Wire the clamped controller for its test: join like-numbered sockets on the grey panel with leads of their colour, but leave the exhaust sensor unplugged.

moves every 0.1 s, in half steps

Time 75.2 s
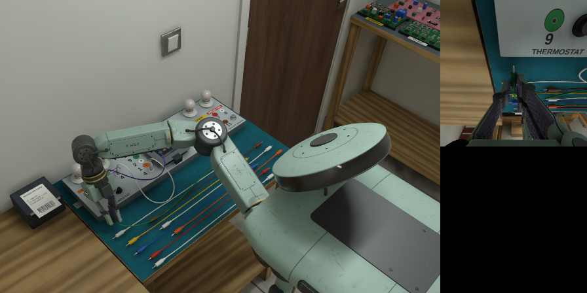C544 R431798474525594476570500571011e503745511

R496508505
hold
hold
R493500506501500503500
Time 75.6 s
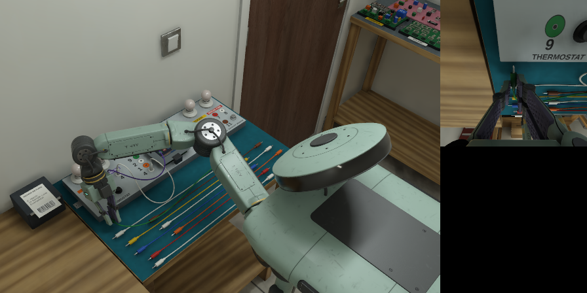C544 R430799474525594476570500571011e503745511

R486498512503500503500
R489494511508500508500
R493488506512500514500
R493484506516500518500
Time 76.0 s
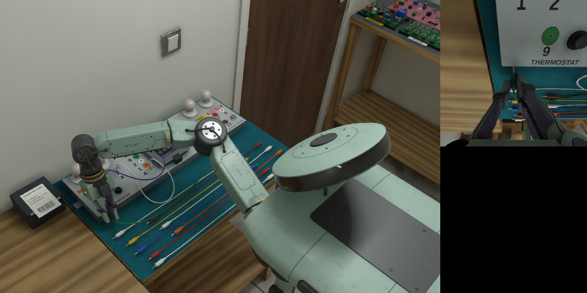C544 R428798476519596481570500571012e504743511

R492486510518500518500e519476501
R491490511518500518497e516496509
R489492511516500518500e512506512
R489496511515500515500e510506508
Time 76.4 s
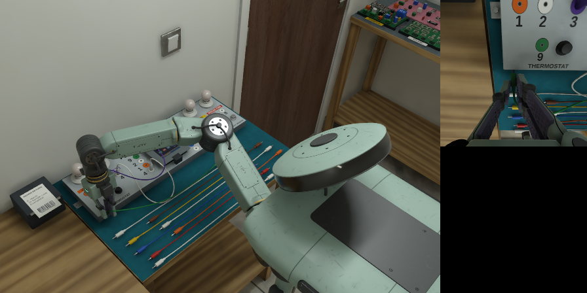C544 R427796478508599492570500571012e508741512

R492498510514500512500e508502506
R492498508511500511500e506508507
R496496505508500508494e503512508
R499482502503500503494
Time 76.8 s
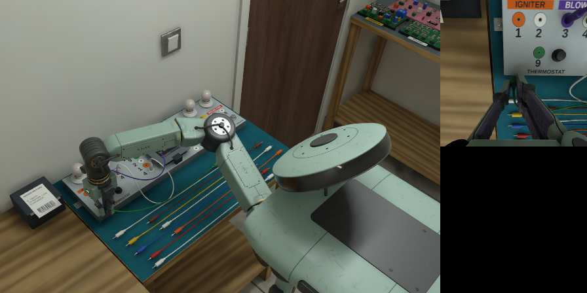C544 R425795480498600502570500571011e509743513

R500464500502500501494
R500432500
R500412504498500499500
R497416529493500495500
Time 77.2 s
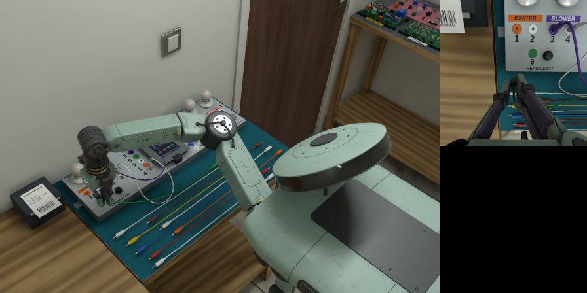C544 R425781480498600502570500571011e509737511

R494436556489500489500
R493476579485500483500
R494516586485500483500
R496554557491500490500
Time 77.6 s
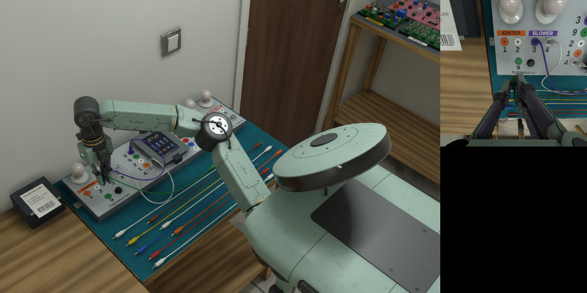C544 R424775495508599492570500571011e505739509

R497570527
R501560507501500498500
R502538501
R500518500
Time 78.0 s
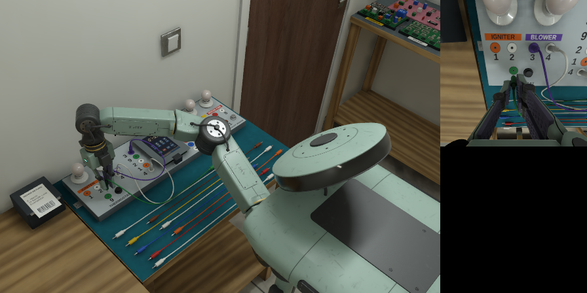C544 R424787498510599491570500571011e506745512

hold
hold
hold
R497510501498500499500
R497518503
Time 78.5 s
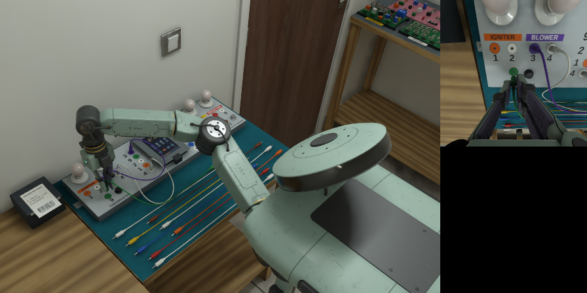C544 R423788498510599490570500571011e505746513

R497520503
R498516499
R500512500
R500510500
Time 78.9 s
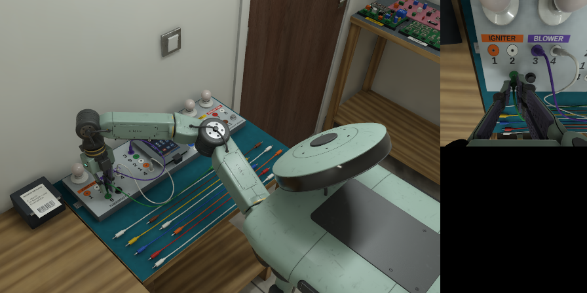C544 R423792499511599490570500571011e505747513

R500510500
R500512500
R500518500
R500522500
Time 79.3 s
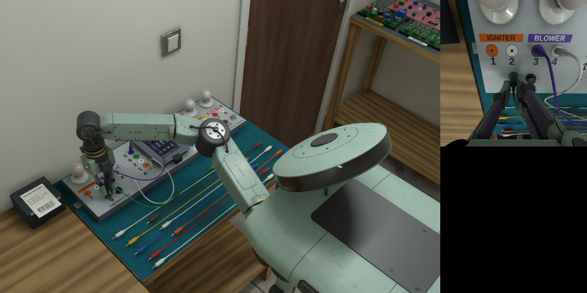C544 R423794499511599490570500571011e505748514

R499528502
R497534501
R497534501
R497524501
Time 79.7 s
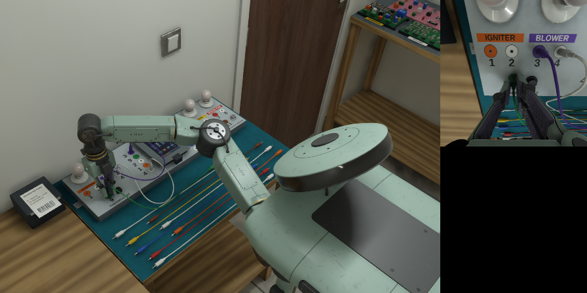C544 R423796499510599490570500571011e505749514

R497512501
R497500501
R497498501
R497496501
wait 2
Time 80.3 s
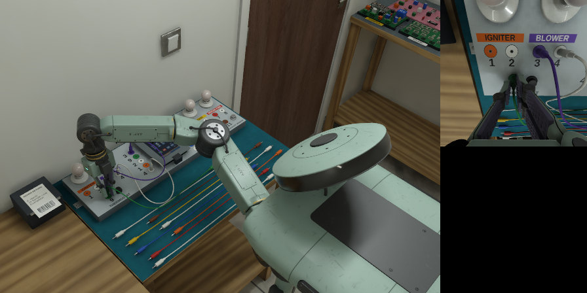C544 R423796499511599490570500571011e505749514

R498496499500500500510
R498496499500500500507
hold
hold
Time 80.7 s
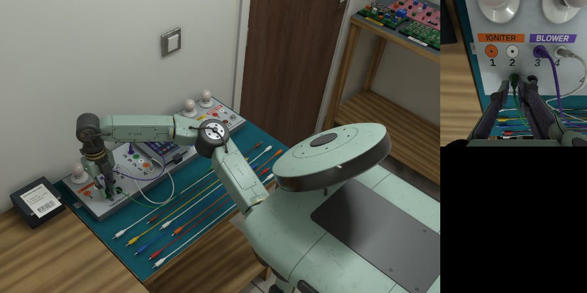C544 R423795498511599490570500571018e505749514

R501490503
R501472503
R503450497
R508432490
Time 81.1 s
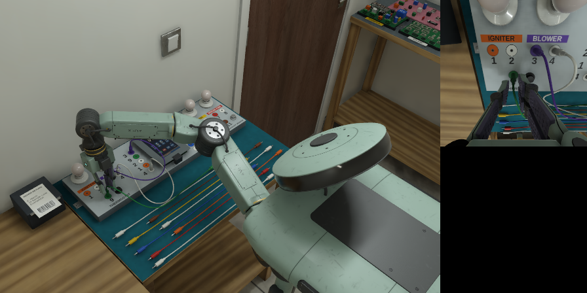C544 R423789499511599490570500571018e505746513

R524426490500506500500
R546432498502518501500
R569452516501532503500
R587482536503544503500
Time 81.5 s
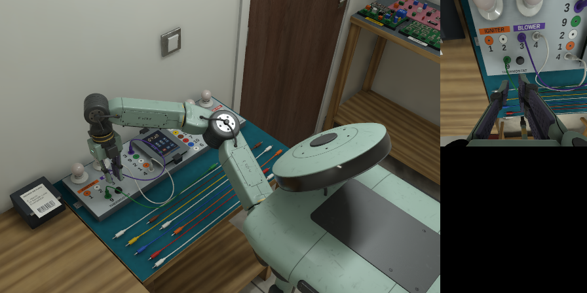C544 R432775499508599490579500562018e514738514

R596504551504552502500
R597510553504554502500
R593510552504554502500
R594510554504554500500e609496513
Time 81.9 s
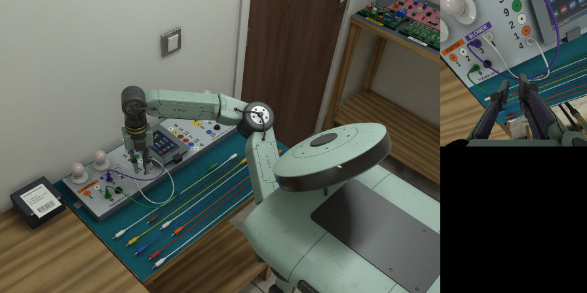C544 R453777509502600491596501527018e540735521

R597510553503554499500e605514513
R591510551503552499500e598524510
R593510554505554498500e596514499
R593508554505554498500
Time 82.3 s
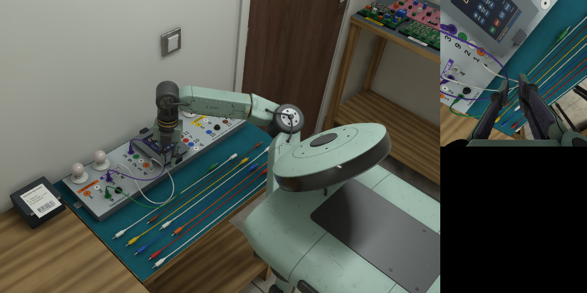C544 R474779521499600494599500486018e562738522

R593508554505552498500
R594510554503554497500
R591516553503552497500
R587526551504550495500
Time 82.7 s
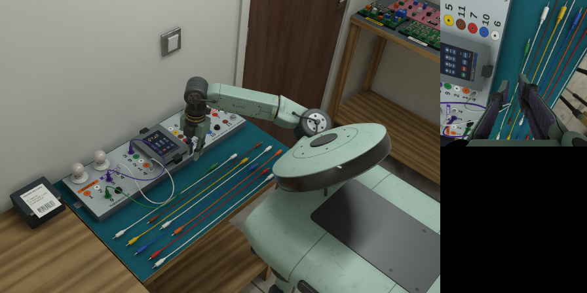C544 R494781532498600498586500449018e582737516

R573542543504542495500
R549560529503528497500
R528560516501516498500
R510544506
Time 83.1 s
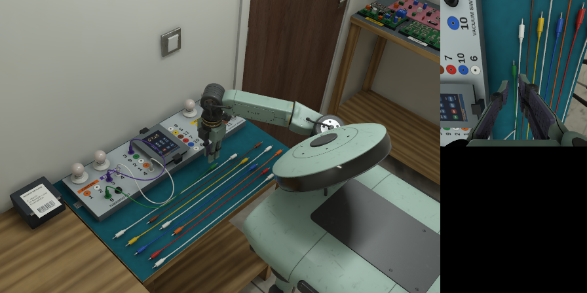C544 R505792539500600500572500430018e591739513

R504528502
hold
R500502500
hold
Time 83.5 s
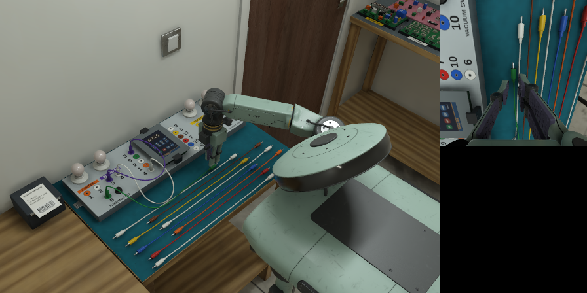C544 R506796539500600500571500430018e592741513

hold
R500512500500498500500e502512505
R501524498500496500500
R499534497500494500500
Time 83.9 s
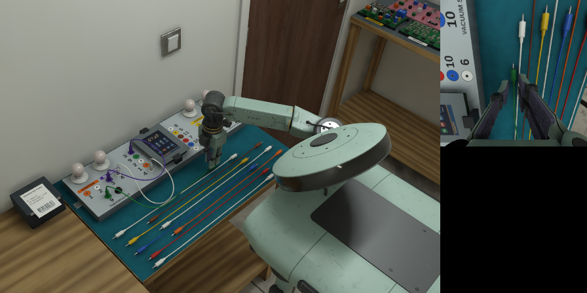C544 R506799539500600500573500431018e592743514

R499536497500492500500
R500530500
R500522500
R500514500
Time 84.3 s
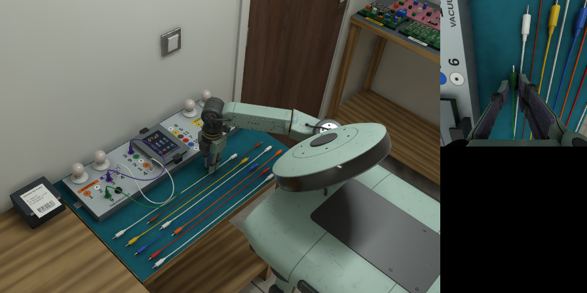C544 R506805539500600500575500434018e593746515

R500508500502500501492
R500504500
R500502500500500500500
hold
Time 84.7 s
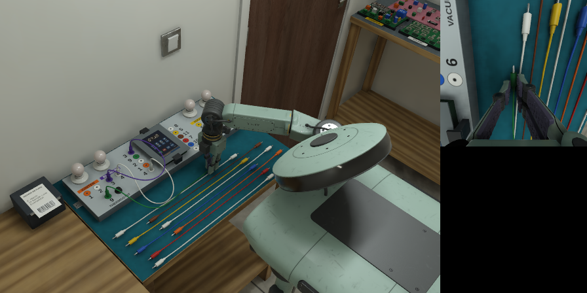C544 R506806539500600500575500434012e593746515

R500498500
R500484500
R498464499500498500500
R497442497499490502500
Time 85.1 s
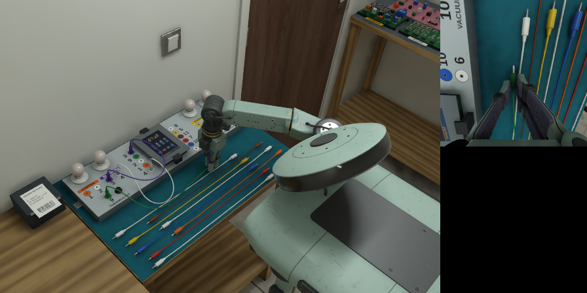C544 R505801539500600500576500435011e593744515

R494430493497482503500
R490438492494468504500
R486454488490456504500
R483476484488450504500
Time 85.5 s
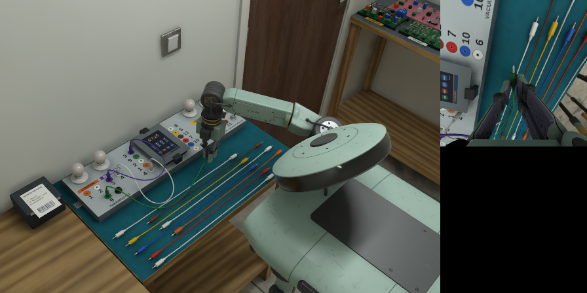C544 R503789536497600494590500457011e591742515

R481488483488444504500e477528523
R481494483488442504500e472530525
R481494483488444504500e468530526
R481494483487444501500e463504517
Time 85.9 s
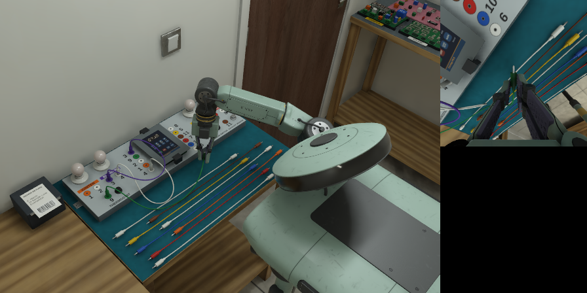C544 R499787533499599484600500498011e585748520

R481494483486444498500e459484511
R480494485488444497500e453490513
R480494485488442497500e450488512
R478496486487444495500e449482507
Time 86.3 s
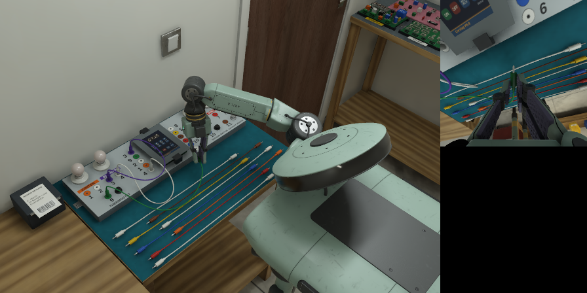C544 R495786530510597476592500540011e576746522

R477496488490446494500e443490511
R474506494492452494500e443498511
R473518502492460494500e448488505
R472526510495472496500e455494503
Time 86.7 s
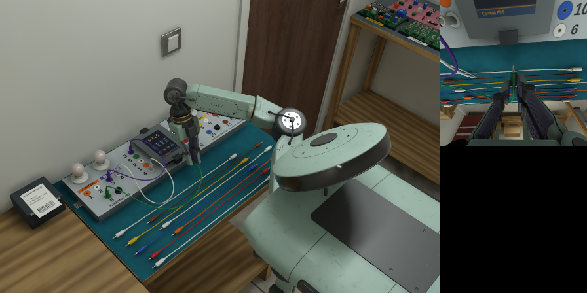C544 R489788529523594475574500568011e563744524

R474532515498484499500e465508507
R480528516500494500500
R486520512
R493510506
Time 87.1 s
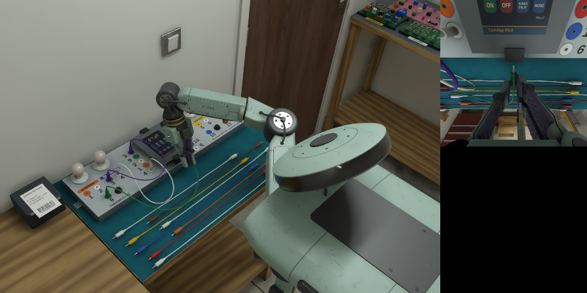C544 R485793532525594476570500571011e558745526

hold
hold
hold
hold
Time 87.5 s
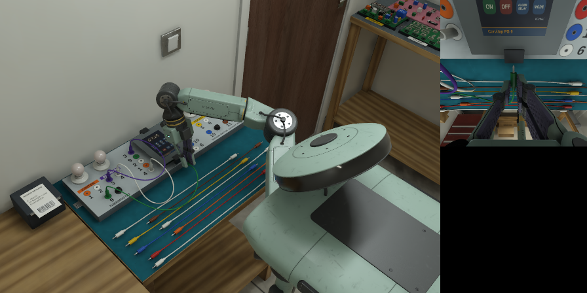C544 R485793532524594476570500571011e558746526

hold
hold
hold
hold
R493498506
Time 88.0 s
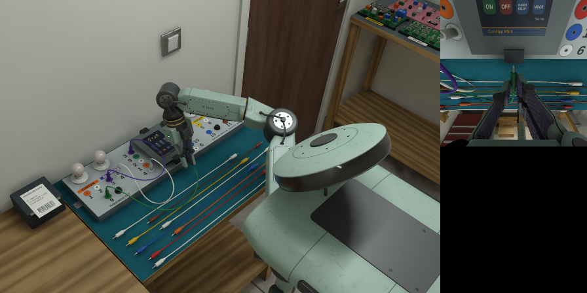C544 R485793532524594476571500571011e558746526

R488496512501500503500
R489494511508498508500
R492488508514500514500
R491486507516500518497
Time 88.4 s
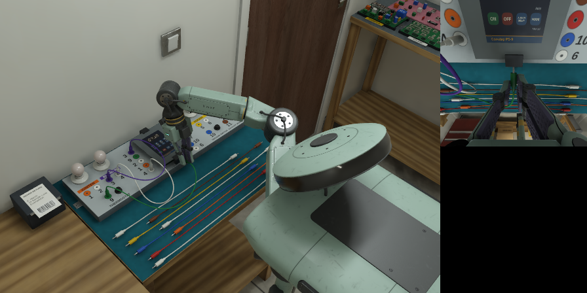C544 R483792534521596480570500571012e559745525

R490486509518500518507
R489490511518500518500
R489492511518500518500
R490494509515500517500
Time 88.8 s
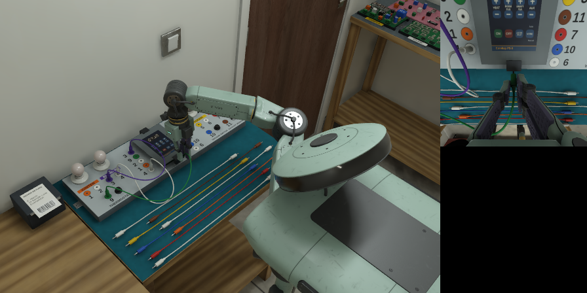C544 R481790536508599492570500571012e565742524

R491496507514500514500
R493498506511500511500
R496496505508500508490
R499484502
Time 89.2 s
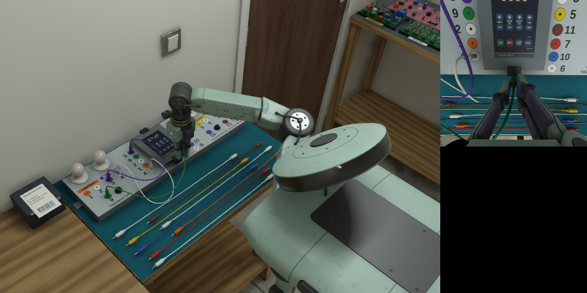C544 R480789537499600502570500571012e569742523

R501466498
R498438499
R491418501
R465422501498498499500
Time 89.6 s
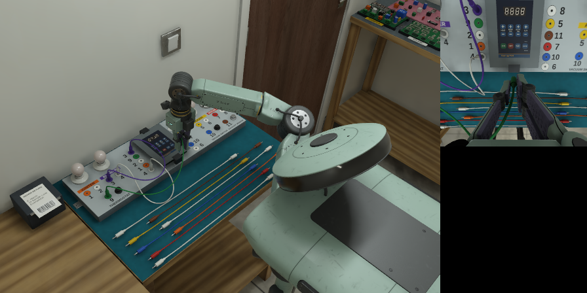C544 R479776537498600503570500571011e567737521

R435442501497496497500
R409474501496494494500
R392492500496492494500
R387502501497492497500
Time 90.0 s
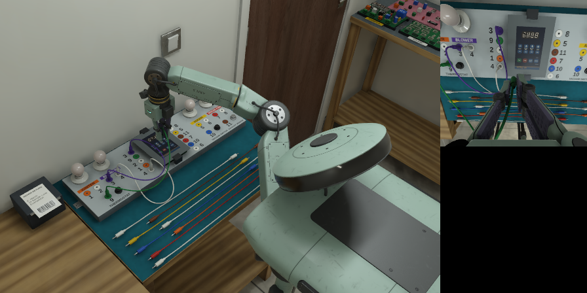C544 R464768537501600499568500574011e545733520

R389506502497492497500
R391514502497492497500
R404526501499494497500
R435552501499496497500
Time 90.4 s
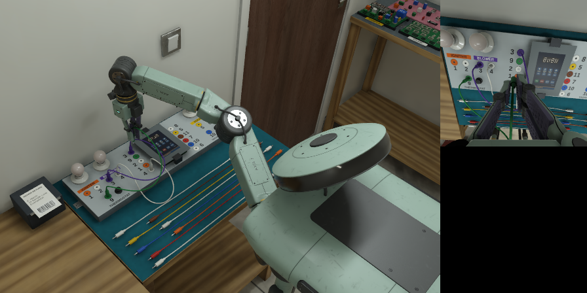C544 R439771538505600496563500578011e518737515

R467576501
R493582506
R507572509
R518544518
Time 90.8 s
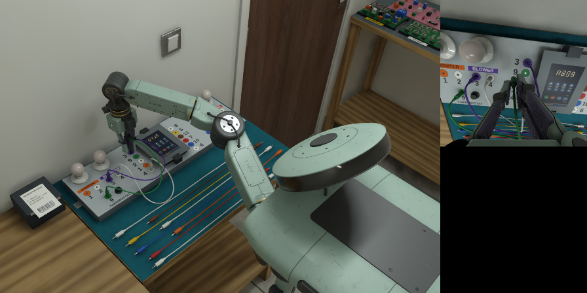C544 R435785538506600496562500578011e517744518

R526520526
R524504525
R518502518
R509502510
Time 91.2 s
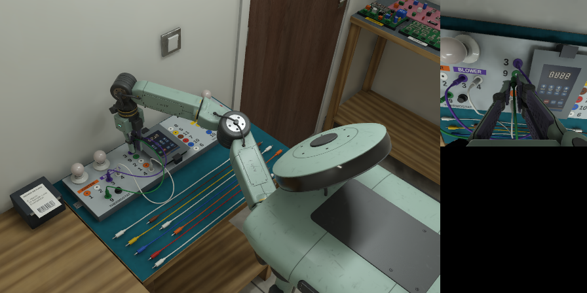C544 R440789543505600496562500578011e522746521

R505500504
hold
hold
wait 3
R499502502501500503500
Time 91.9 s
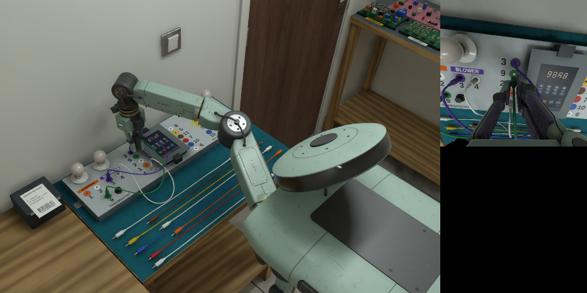C544 R440789544505600496562500578011e522746521

R501506503503500503500
R502510501503500503500
R502514501
R500514500
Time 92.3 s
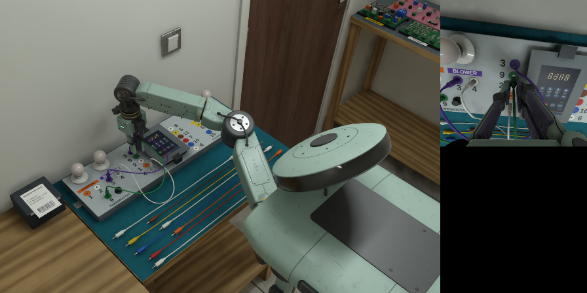C544 R441792544503600497562500578011e524746522

R500512500
R500510500
R500508500
hold
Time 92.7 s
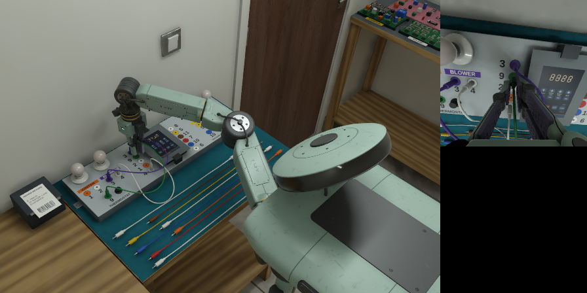C544 R441793544503600497562500578011e525747522

hold
R500512500
R500520500
R499528502
R499534502
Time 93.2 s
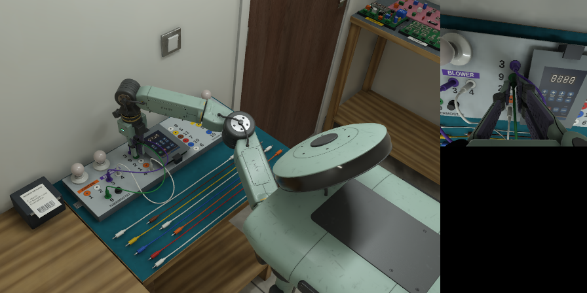C544 R441795544503600498562500578011e525748523

R499532502
R499522502
R499512502
R499500502
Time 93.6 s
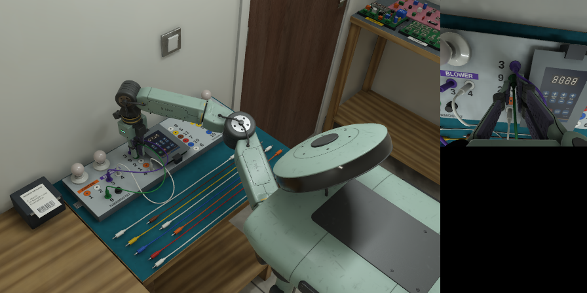C544 R441796544503600498562500578011e525748523

R499496502
hold
R499494502
hold
hold
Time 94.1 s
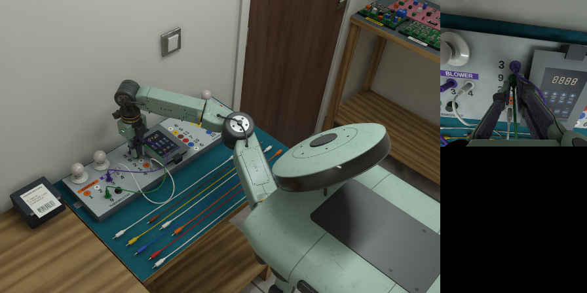C544 R441796544504600497562500578011e525748523

R500494500502500501510
R500494500502500501507
hold
hold
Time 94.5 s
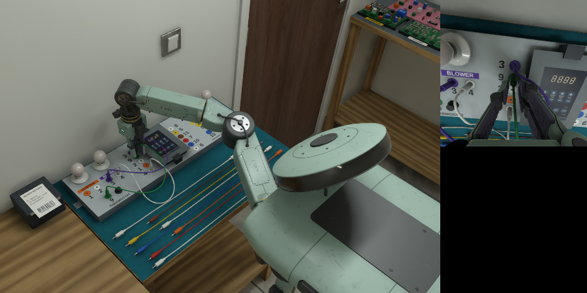C544 R441795544503600498562500578018e525748523

R500492500
R500472500
R503450497
R508432490
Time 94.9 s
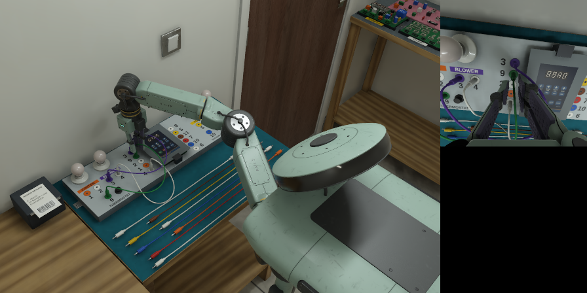C544 R441788544503600498562500578018e524745521

R524426488500508500500
R548430488500520500500
R571454495500534500500
R589484505500546500500
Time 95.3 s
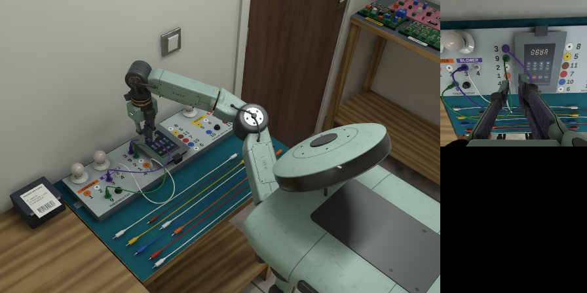C544 R453775542502600498576500565018e533737520

R597504512500554500500
R596510514500558500500
R594510513500558500500
R595510516500558500500e593508500
